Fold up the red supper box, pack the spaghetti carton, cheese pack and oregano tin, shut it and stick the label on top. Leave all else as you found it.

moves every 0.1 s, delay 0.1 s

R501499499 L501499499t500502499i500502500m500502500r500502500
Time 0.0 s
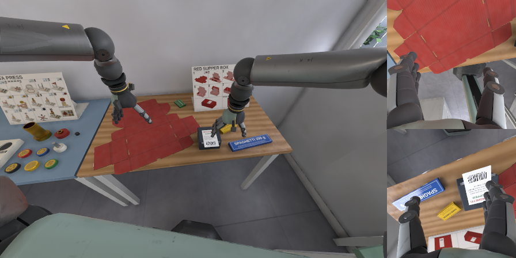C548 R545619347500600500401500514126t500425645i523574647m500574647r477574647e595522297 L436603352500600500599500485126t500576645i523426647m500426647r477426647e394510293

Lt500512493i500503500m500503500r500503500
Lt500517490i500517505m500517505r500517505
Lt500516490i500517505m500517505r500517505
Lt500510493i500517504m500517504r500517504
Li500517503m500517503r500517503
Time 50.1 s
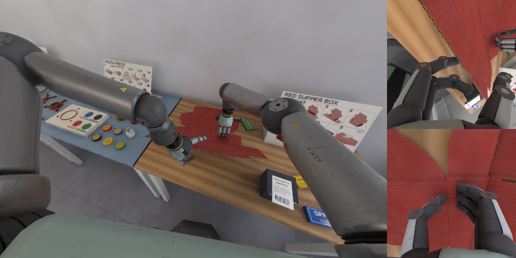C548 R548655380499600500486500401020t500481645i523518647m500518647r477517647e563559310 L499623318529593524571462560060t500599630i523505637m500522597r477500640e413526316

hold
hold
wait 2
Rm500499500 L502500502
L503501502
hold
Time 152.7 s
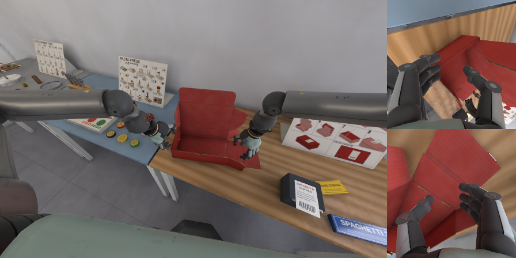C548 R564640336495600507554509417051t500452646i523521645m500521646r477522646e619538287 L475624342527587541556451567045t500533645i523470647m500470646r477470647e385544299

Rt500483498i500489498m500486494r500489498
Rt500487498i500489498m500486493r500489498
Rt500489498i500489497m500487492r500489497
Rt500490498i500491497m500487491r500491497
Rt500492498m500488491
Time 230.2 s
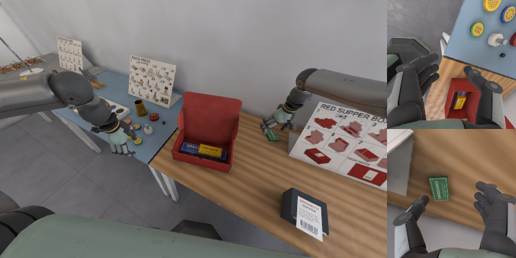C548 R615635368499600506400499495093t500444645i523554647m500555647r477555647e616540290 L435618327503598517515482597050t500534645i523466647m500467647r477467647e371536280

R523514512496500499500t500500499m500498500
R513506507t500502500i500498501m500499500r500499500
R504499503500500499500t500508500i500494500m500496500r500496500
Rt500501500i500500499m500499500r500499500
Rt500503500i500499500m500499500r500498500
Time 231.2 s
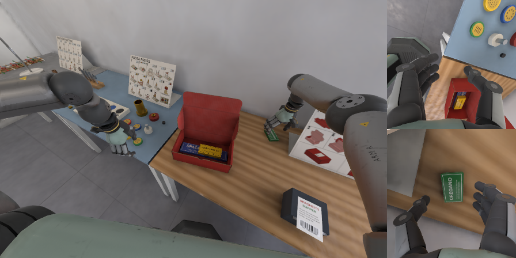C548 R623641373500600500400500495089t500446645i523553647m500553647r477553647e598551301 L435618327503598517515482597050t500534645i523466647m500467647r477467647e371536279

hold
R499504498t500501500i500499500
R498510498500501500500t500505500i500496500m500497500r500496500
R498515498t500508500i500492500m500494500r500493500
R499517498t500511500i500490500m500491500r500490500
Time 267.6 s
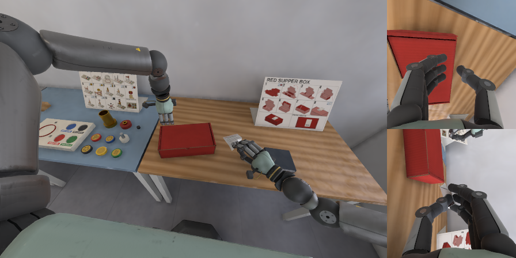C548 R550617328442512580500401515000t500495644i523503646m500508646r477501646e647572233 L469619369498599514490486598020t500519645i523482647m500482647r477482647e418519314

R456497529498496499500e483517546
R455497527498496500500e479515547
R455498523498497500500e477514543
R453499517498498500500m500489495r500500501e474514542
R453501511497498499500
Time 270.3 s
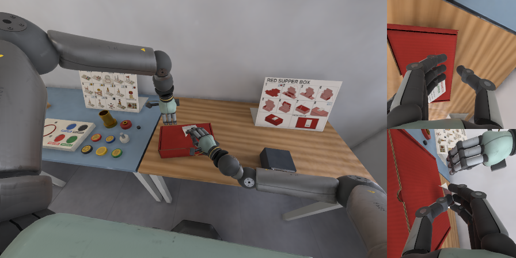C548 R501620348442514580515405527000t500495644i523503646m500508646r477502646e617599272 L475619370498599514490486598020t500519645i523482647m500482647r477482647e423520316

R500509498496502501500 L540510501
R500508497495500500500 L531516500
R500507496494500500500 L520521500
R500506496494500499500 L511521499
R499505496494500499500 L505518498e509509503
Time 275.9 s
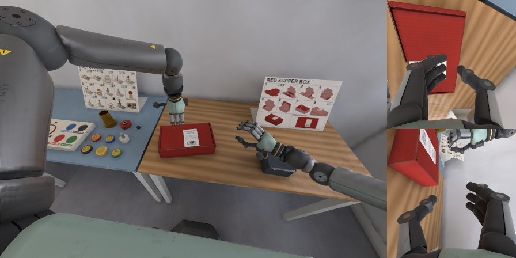C548 R558616345422507563499401510060t500461645i523538646m500539646r477538646e646570240 L480615364499599515490485598020t500520645i523482647m500482647r477481647e426518316

L453487474
L453486475
L453487475
L454487476
L461489479
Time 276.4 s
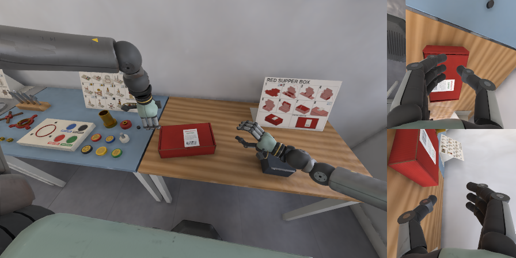C548 R558616345422507563499401510060t500461645i523538646m500539646r477538646e646570240 L455608351499599515490485598020t500520645i523482647m500482647r477481647e400515302

L470491484
L484495491
L495498497
L500500499
hold
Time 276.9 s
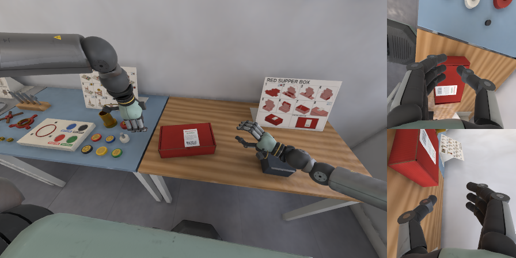C548 R558616345422507563499401510060t500461645i523538646m500539646r477538646e646570241 L444605345499599514490486598020t500520645i523482647m500482647r477481647e388516293

L501500499t500502500i500498500m500499500r500499500
L506502500t500505500i500495500m500495500r500495500
L515505501t500508500i500492500m500492500r500492500e514495511
L529510503t500511500i500490500m500489500r500490500e525494519
L542514504i500492500r500492500e535496527
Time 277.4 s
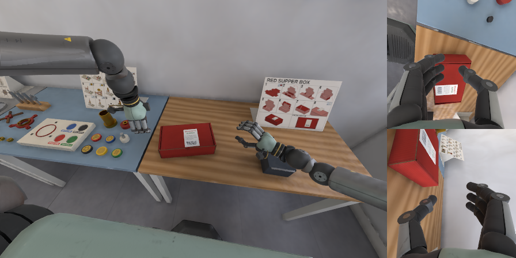C548 R558616345422507563499401510060t500461645i523538646m500539646r477538646e646570241 L449607346499599514490486598031t500525645i523476647m500476647r477476647e391516295

L549516505e541500530
L550516505e544503529
L551517505e546505527
L550517504e546507524
L546518503e544510521
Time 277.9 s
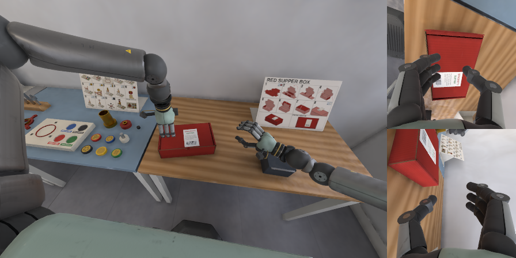C548 R558616345422507563499401510060t500461645i523538646m500539646r477538646e646570240 L476616349498599514490486599045t500532645i523470647m500470647r477470647e413515310

L542520503e541514518
L534522501e534515514
L524523499e526515510
L515522498
L507517498
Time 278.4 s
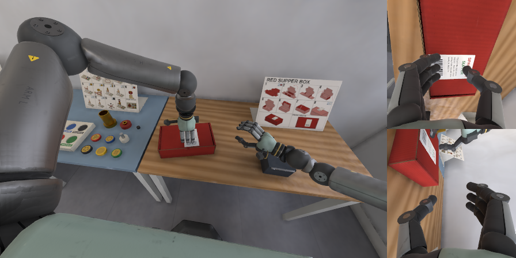C548 R558616345422507563499401510060t500461645i523538646m500539646r477538646e645570240 L496628350498599514490486599045t500532645i523470647m500470647r477470647e434522319

L505512498
L506508499
L510504500
L513503500
L511503497i500498500
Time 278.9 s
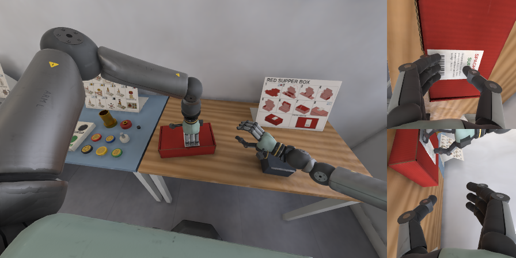C548 R558616345422507563499401510060t500461645i523538646m500539646r477538646e646570241 L500632351498599514490486599043t500532645i523471646m500471646r477471646e439526322

L505503494m500498500
L496503492i500497500r500498501
L488502494m500496501r500496501
L484499496i500496501
L483493497i500496501m500496501r500495501
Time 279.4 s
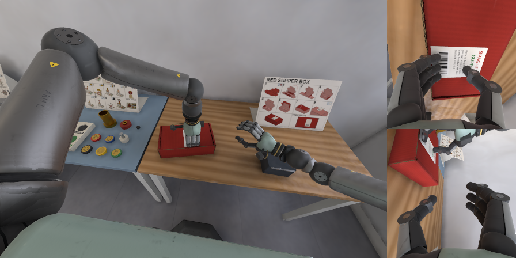C548 R558616345422507563499401510060t500461645i523538646m500539646r477538646e645570240 L500632348499599514490486599044t500532645i523470646m500471646r477471646e439526321

L484480498i500499501
L485469498i500501500m500501500r500500501e485479491
L478469497r500502500
L468473496
L457479496
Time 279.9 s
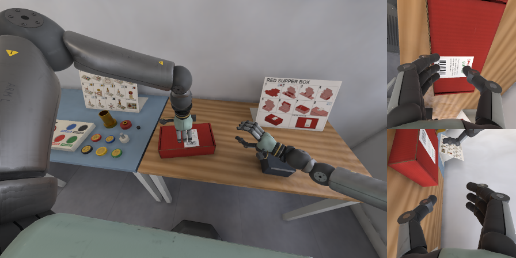C548 R558616345422507563499401510060t500461645i523538646m500539646r477538646e645570240 L490621347498599514490486598046t500532645i523469647m500469647r477469647e429519317

L450482496
L447484496e455494478
L448484496e457495475
L448484495e458499473
L448485495e460502472
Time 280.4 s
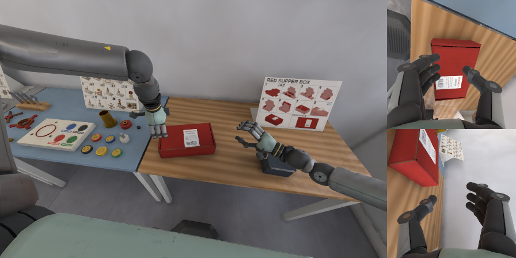C548 R558616345422507563499401510060t500461645i523538646m500539646r477538646e646570240 L463611345499599514490486598045t500532645i523469647m500469647r477469647e405514305

L451485496
L457487496
L469491497
L483494498
L493497499
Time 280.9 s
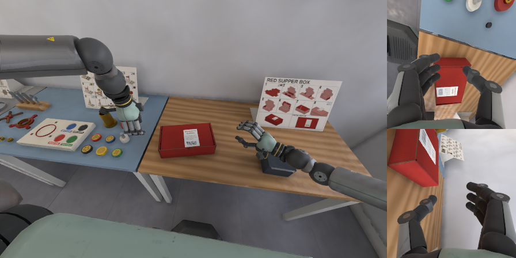C548 R558616345422507563499401510060t500461645i523538646m500539646r477538646e646570241 L442605344499599514490486598045t500532645i523469647m500469647r477469647e386517291

hold
hold
hold
hold
hold
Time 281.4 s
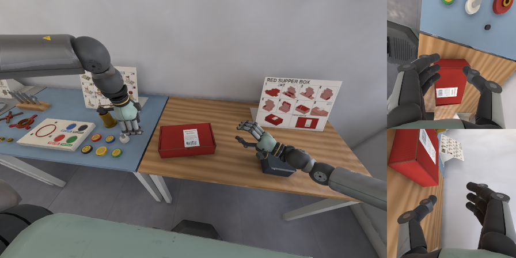C548 R558616345422507563499401510060t500461645i523538646m500539646r477538646e646570240 L440604344499599514490486598045t500532645i523469647m500469647r477469647e385517290

hold
hold
hold
hold
hold
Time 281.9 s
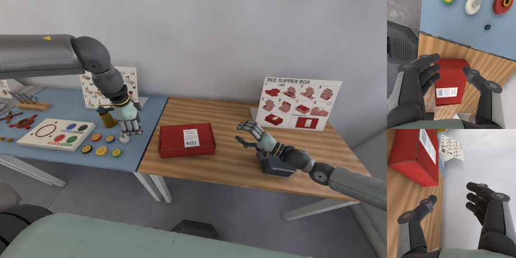C548 R558616345422507563499401510060t500461645i523538646m500539646r477538646e646570240 L441604344499599514490486598045t500532645i523469647m500469647r477469647e385517290

done
